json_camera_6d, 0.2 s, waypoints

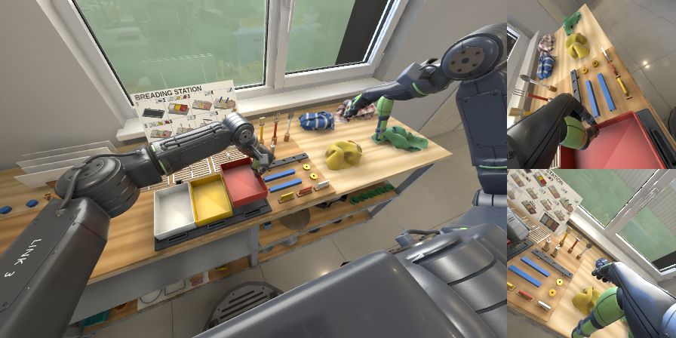R 310 -126 479, 0 66 75, -35 -70 62, 96, tips 15 -12 123, 21 106 124, 4 106 125, -13 107 122, -28 104 102. L 17 17 606, -19 70 69, -82 27 -50, 0, tips 15 -40 123, 17 -51 124, 6 -45 63, -10 -43 56, -22 -42 51. Base. Camera 1370, 0 -66 -75
{"right": {"position": [0.310, -0.126, 0.479], "rotation": [-0.937, 0.262, -0.231, -0.349, -0.700, 0.623], "gripper": 0.096, "thumb": [0.015, -0.012, 0.123], "index": [0.021, 0.106, 0.124], "middle": [0.004, 0.106, 0.125], "ring": [-0.013, 0.107, 0.122], "little": [-0.028, 0.104, 0.102]}, "left": {"position": [0.017, 0.017, 0.606], "rotation": [0.541, 0.660, -0.521, -0.820, 0.274, -0.503], "gripper": 0.000, "thumb": [0.015, -0.040, 0.123], "index": [0.017, -0.051, 0.124], "middle": [0.006, -0.045, 0.063], "ring": [-0.010, -0.043, 0.056], "little": [-0.022, -0.042, 0.051]}, "base": [0.000, 0.000, 0.000]}

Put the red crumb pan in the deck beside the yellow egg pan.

{"right": {"position": [0.309, -0.126, 0.479], "rotation": [-0.937, 0.262, -0.232, -0.349, -0.700, 0.623], "gripper": 0.096, "thumb": [0.015, -0.012, 0.123], "index": [0.021, 0.106, 0.124], "middle": [0.004, 0.106, 0.125], "ring": [-0.013, 0.107, 0.122], "little": [-0.028, 0.104, 0.102]}, "left": {"position": [0.017, 0.020, 0.610], "rotation": [0.541, 0.661, -0.520, -0.819, 0.271, -0.506], "gripper": 0.000, "thumb": [0.023, -0.074, 0.103], "index": [0.023, -0.021, 0.106], "middle": [0.006, -0.045, 0.063], "ring": [-0.010, -0.042, 0.056], "little": [-0.022, -0.042, 0.051]}, "base": [0.000, 0.000, 0.000]}
